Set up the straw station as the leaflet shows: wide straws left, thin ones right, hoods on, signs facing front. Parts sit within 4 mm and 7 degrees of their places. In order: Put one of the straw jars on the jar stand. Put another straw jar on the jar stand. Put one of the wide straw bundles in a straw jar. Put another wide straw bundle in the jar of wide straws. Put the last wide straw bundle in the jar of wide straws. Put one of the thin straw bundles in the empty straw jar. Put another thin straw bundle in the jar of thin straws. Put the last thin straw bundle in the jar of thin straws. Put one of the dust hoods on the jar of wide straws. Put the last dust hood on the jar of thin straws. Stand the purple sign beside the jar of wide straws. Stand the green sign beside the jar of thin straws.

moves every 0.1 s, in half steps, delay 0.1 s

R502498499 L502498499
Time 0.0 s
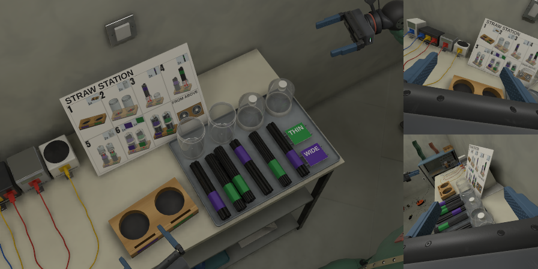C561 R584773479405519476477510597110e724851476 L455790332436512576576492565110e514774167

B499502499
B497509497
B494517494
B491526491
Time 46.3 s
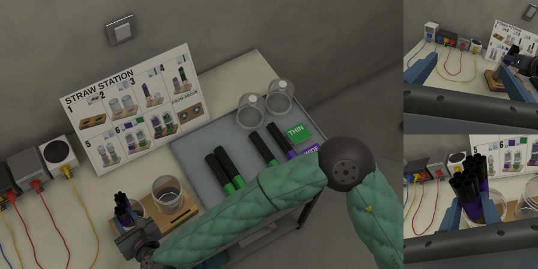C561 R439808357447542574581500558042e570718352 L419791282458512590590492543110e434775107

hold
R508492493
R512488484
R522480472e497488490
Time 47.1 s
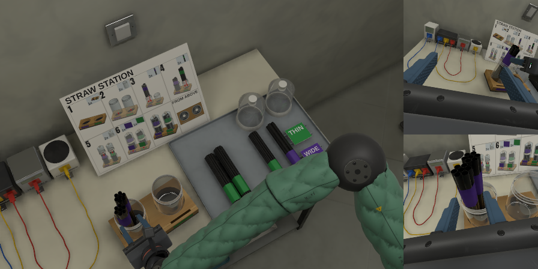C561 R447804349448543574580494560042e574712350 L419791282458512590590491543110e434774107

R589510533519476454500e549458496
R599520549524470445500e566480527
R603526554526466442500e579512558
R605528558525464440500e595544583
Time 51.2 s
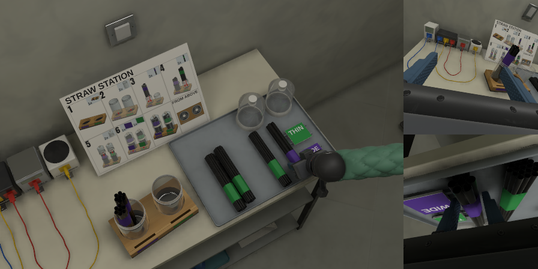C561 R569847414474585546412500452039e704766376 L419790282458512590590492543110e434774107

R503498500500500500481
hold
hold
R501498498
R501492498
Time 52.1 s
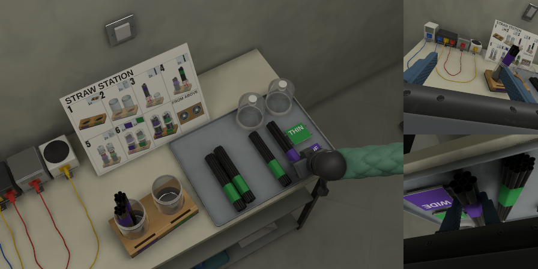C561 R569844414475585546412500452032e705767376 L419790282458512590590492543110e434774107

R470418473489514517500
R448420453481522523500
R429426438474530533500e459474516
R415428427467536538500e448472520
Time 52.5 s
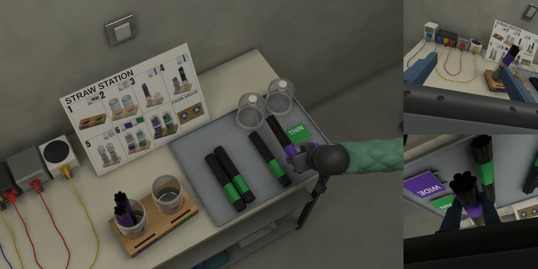C561 R563829408470585543409487461032e704764376 L419790282458512590590492543110e434774107

R410428423463538540500e445472520
R413430423462538538500e444474519
R413430423462538538500e441476519
R413430423458538536500e438478520
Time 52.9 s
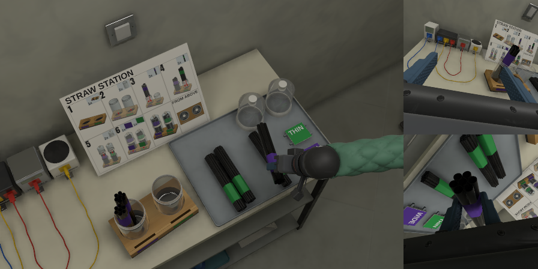C561 R542812391455584530412453499032e691757380 L419791282458512590590491543110e434774107

R412430422457538535500e434476519
R410428420454538535500e429480518
R410426420453536534500e431480516
R413428423451534530500e429480515
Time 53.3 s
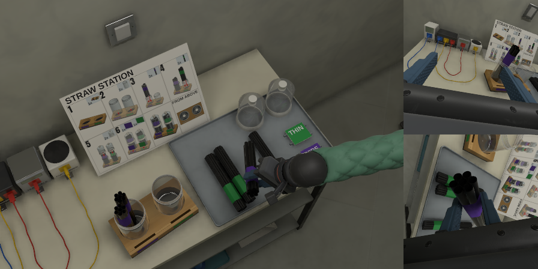C561 R522798374441579519431439540032e678751384 L419791282458512590590491543110e434774107

R415428424449534528500e425484514
R412426424449532528500e422482512
R412426424448532527500e418482509
R412434434448530523500e416488509
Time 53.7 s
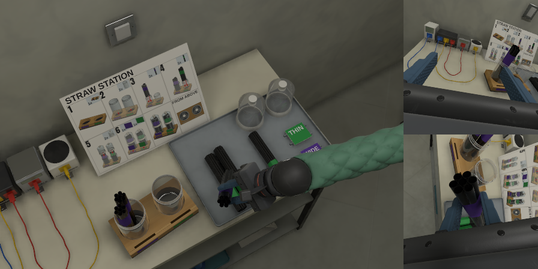C561 R503783358430571507457449575032e662746386 L419791282458512590590492543110e434774107

R406442451451526520500e410494510
R398458474458520518500e403502509
R389474501465518515500e398512508
R384484523470514512500e397522507
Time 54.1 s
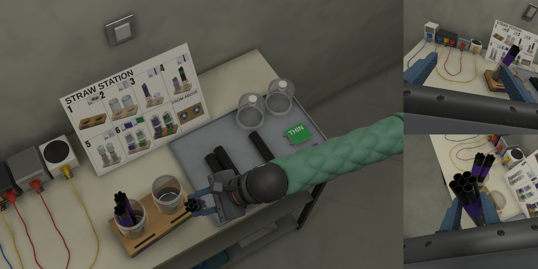C561 R485773350422563499475471592032e649745387 L419790282458512590590492543110e434774107

R380492535471512510500e391528505
R385494538474512510500e396528502
R394496536478510508500
R418496529484508508500
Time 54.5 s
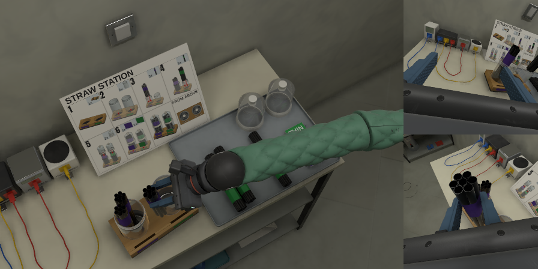C561 R460771356418556493486491599032e628748388 L419791282458512590590491543110e434774107

R444496519489506507500
R473496512495504503500
hold
R502496501
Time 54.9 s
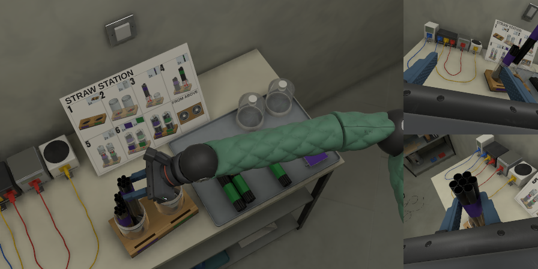C561 R446771360415553492490500600032e617752388 L419791282458512590590491543110e434774107

hold
hold
R503508500
R506520499
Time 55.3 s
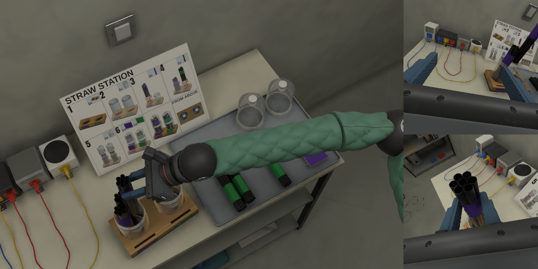C561 R446771360415553492490500600032e617753388 L419790282458512590590492543110e434774107

R506546499
R503570500e492532507
R503590500
R503592500
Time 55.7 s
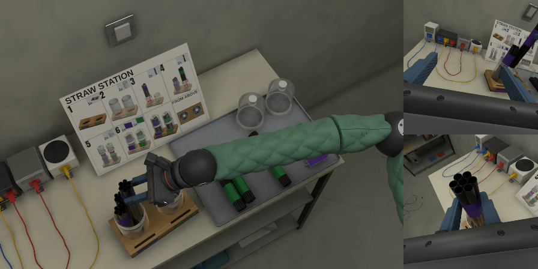C561 R446781360416553492490500600032e617756389 L419790282458512590590492543110e434774107

R504594498
R503584500e489546507
R504566501e489534504
R504544498
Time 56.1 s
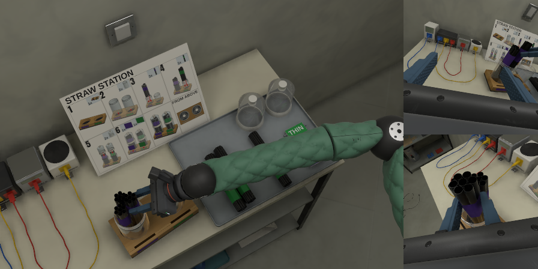C561 R446803361415553492490500600032e616766391 L419790282458512590590492543110e434774107

R504526498
R503510500
R503502500
hold
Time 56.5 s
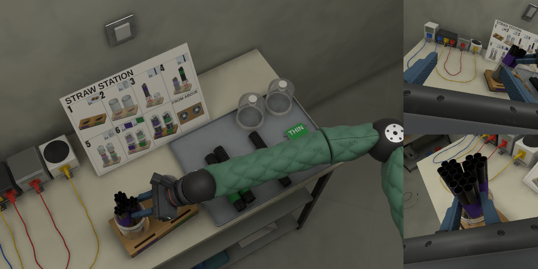C561 R446808361415553492490500600032e616769391 L419790282458512590590492543110e434774107

hold
R503498500500500500513
hold
hold
hold
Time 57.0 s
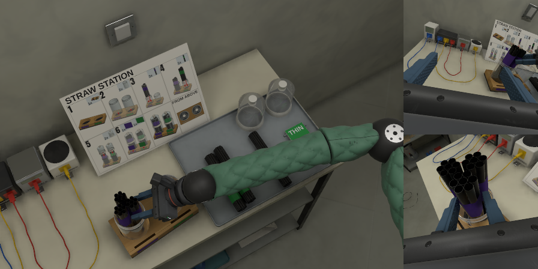C561 R446808361416553492490500600045e616769391 L419790282458512590590492543110e434774107

R507494498
R514488498
R529480502
R545472505
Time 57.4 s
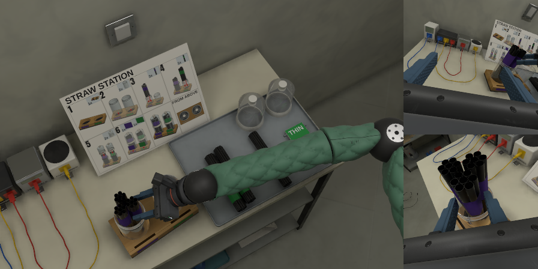C561 R448807361416553492490499600045e617768391 L419791282458512590590491543110e434774107

R561472510507496498500e546482503
R574480516519492495500e557472502
R587496526533486491500e563476502
R598514535548480485500e571476501
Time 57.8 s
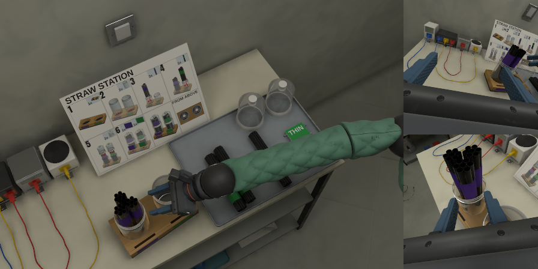C561 R461803363417555494487491599045e628764392 L419790282458512590590492543110e434774107

R606530544557472479500e569472497
R606536546562468477500e566472494
R608540551564464474500e563474492
R608540551564464472500e562478490
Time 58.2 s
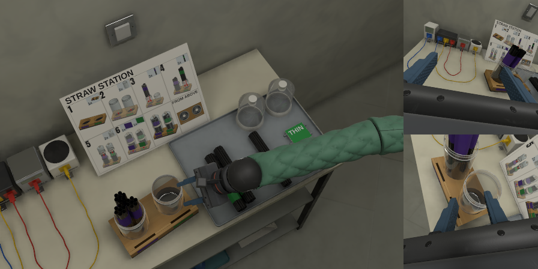C561 R482810373426567504464456582045e645758391 L419790282458512590590492543110e434774107

R611540550563462469500e560478489
R609540549559460468500e558480488
R609540549556458465500e554484487
R611540550556458462500e554488487
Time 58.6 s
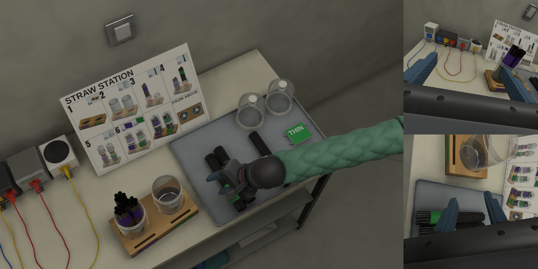C561 R505818383439577517434438543045e660753388 L419790282458512590590492543110e434774107

R611538550552456460500e552486486
R608536551551456459500e550488486
R611538550548454456500e548490485
R612538551545454454500
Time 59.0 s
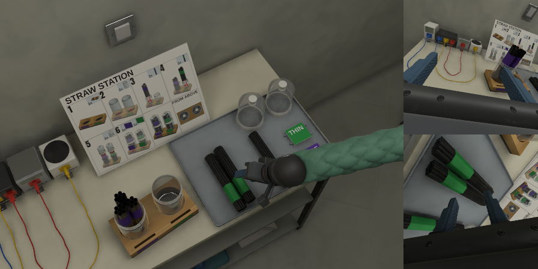C561 R528827393454583531412453495045e674751385 L419790282458512590590492543110e434774107

R608536548542456454500e550526492
R599532546538460456500e548538495
R578526537529468464500e538540497
R552516524519480477500e521530499
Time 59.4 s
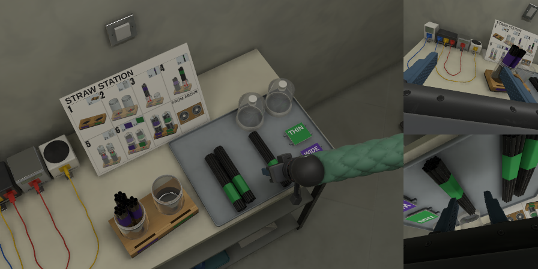C561 R549834403470585543410489458045e687754382 L419790282458512590590492543110e434774107

R530508514511490486500e507516501
hold
R504500501
R503498500500500500500
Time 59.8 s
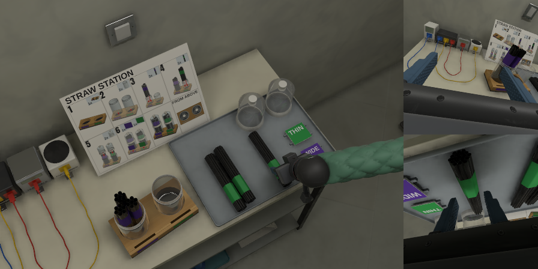C561 R554836405474585547412500452045e691758381 L419791282458512590590491543110e434774107

R503498500
hold
R503500500
R503508500
R503520500
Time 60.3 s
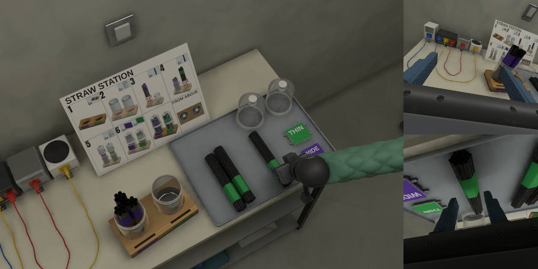C561 R554837405474585547413500452045e691758381 L419790282458512590590492543110e434774107

R503532500
R503536500
R503536500
R501528498
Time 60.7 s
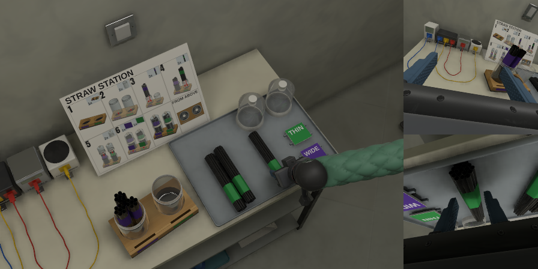C561 R555845405474585546412500452045e690762382 L419790282458512590590492543110e434774107

R501518498
R501508498
hold
hold
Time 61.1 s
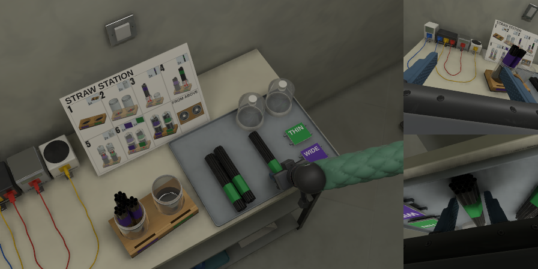C561 R554848405474585547413500452045e689763383 L419790282458512590590492543110e434774107

R503498500500500500475
hold
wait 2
R503496500
R503488500
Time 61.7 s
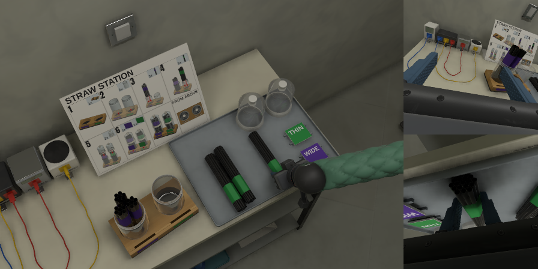C561 R554848405474585547413500452033e689763383 L419790282458512590590492543110e434774107

R500474500e494488501
R498452499499500502500e495476496
R495430496498502503500
R484412488493510509500
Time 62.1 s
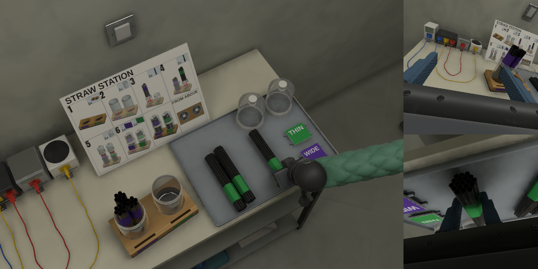C561 R554843405474585546412499452033e690761382 L419790282458512590590492543110e434774107

R471400479488518518500
R454396468479526527500e484472500
R440394460473532534500e473468502
R433394456468534536500e468472505
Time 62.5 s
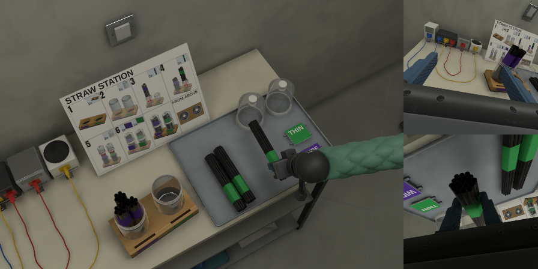C561 R548823401469585542408485463033e690755381 L419790282458512590590492543110e434774107

R433394456467534538500e466472504
R433390456466536537500
R434392455463536534500
R432392454461534533500e455472505
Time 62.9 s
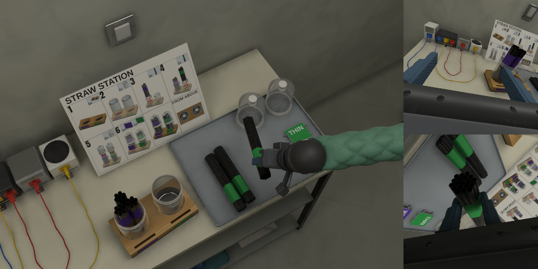C561 R531798391455584530412452499033e681747381 L419790282458512590590492543110e434774107

R431394458461534533500e453470504
R426406464458536533500e447476506
R420426472455536531500e443486511
R407450482449536531500e429496515
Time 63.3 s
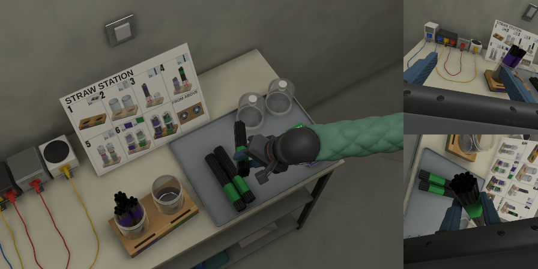C561 R518780384444580521427440532033e675742382 L419790282458512590590492543110e434774107

R398470493445538530500e424506518
R393486499442538531500e421520522
R389492504441536529500e416526522
R389496504439534528500e413530520
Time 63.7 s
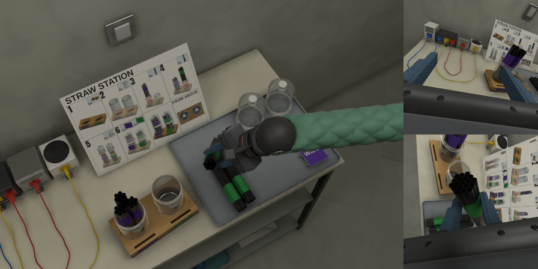C561 R493772381430571506458451576033e656743386 L419791282458512590590491543110e434774107

R394494505439534525500
R402494504441530522500
R414494505449524518500
R438496504462516513500
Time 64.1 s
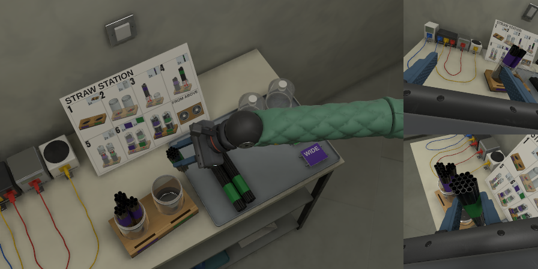C561 R471771383419559495483485597033e640749389 L419791282458512590590491543110e434774107

R463498501475510508500
R484496500488506506500
hold
hold
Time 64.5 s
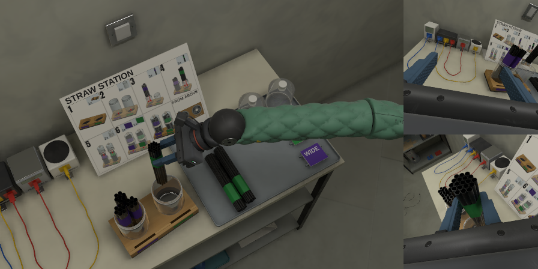C561 R463771383416553492490500600033e636751389 L419791282458512590590492543110e434774107

hold
R503506500
R503520500
R504546498e491520505
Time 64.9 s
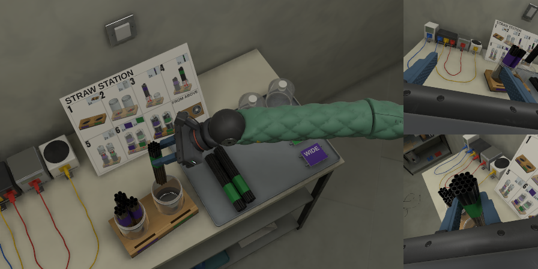C561 R463772383416553492490500600033e636751389 L419790282458512590590492543110e434774107

R506570499e494530508
R506588499e493538509
R503598500e487544510
R501594498e487546510
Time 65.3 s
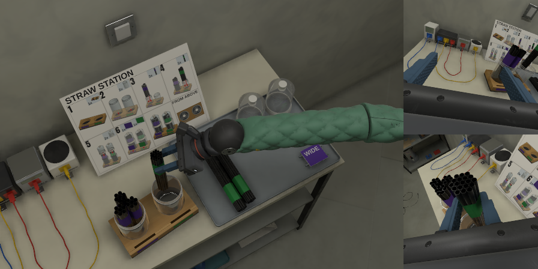C561 R464786383416553492490500600033e637755390 L419790282458512590590492543110e434774107

R502586497e485542509
R504566498e488532506
R504546498e486526504
R503524500e488520503
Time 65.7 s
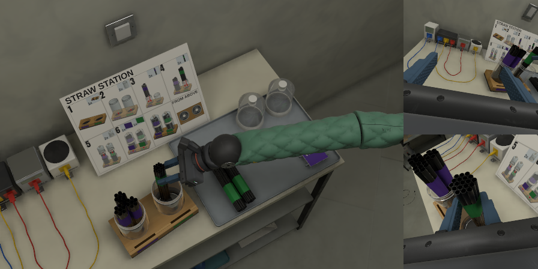C561 R463804383416553492490500600033e636762392 L419790282458512590590492543110e434774107

R503510500e490516503
Re489512501
hold
hold
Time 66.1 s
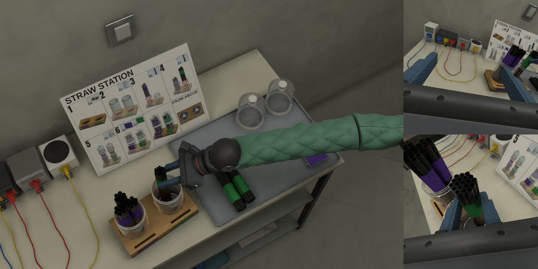C561 R464808383416553492490500600033e636764392 L419790282458512590590492543110e434774107

R503498500500500500510
R503498500500500500509
hold
hold
R506494499
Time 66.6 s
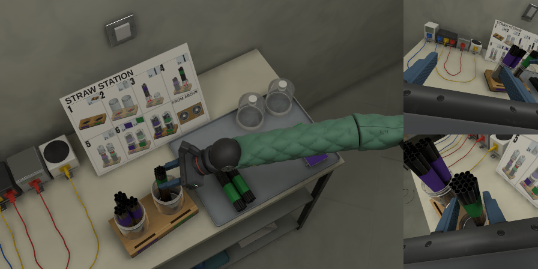C561 R464808383416553492490500600042e636764392 L419791282458512590590491543110e434774107

R514488498
R527480501
R543472504
R556472504507496498500
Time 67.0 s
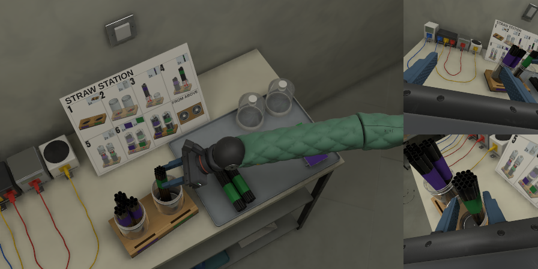C561 R467806383416553492490500600042e638763392 L419791282458512590590491543110e434774107

R560480505519492495500
R559498503533486491500e532480495
R553516501547480486500
R550528499559472481500
